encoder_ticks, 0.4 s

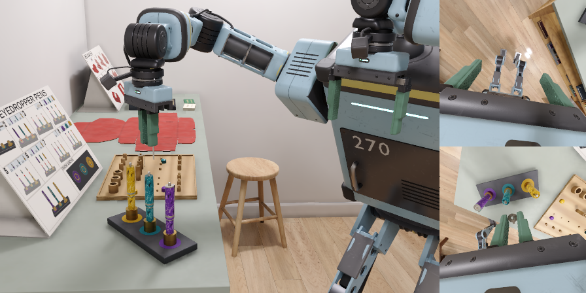R joints -23 130 56 89 113 -87 32, 540 -356 230, 0 0 -100, -2 -100 0, 17. L joints 149 21 -82 108 -57 98 -89, 364 42 326, 0 0 -100, 0 -100 0, 110. Torso joints 382. Base. Camera 1083 392 526, -68 -66 -32, -71 71 2
1783,3525,2680,3064,3335,1057,2416,17,3738,2288,1115,3278,1394,3163,1040,110,382,0,0,2048

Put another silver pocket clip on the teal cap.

1730,3541,2662,3080,3313,1136,2429,13,3737,2289,1115,3280,1394,3162,1040,110,382,0,0,2048
